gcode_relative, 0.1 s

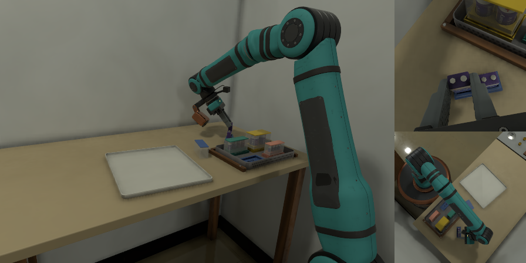R 723 -17 75, -37 -53 -77, -82 58 0, 25. Camera -243 541 367, 88 -37 -29, -37 -93 6

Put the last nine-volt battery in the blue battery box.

G91 G1 X0.0 Y0.0 Z0.0 A0.0 B0.0 C0.0 S14.2
